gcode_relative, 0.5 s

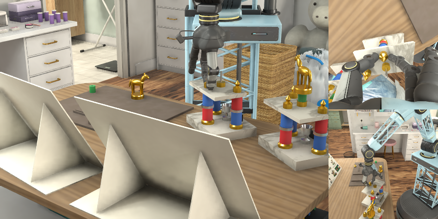R 722 -39 170, 0 0 -100, -97 -26 0, 24, tips 0 -24 176, 30 112 167, 0 23 178, -30 112 167. Camera 2351 1 659, -94 -10 -34, -10 99 -2

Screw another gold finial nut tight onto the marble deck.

G91 G1 X0.0 Y-0.1 Z0.0 A0.0 B0.0 C5.7 S30.0
M100 (thumb) 0.0 -3.8 0.0
M100 (index) 0.0 9.6 -7.8
M100 (middle) 0.0 2.9 0.9
M100 (ring) 0.0 11.1 -7.6
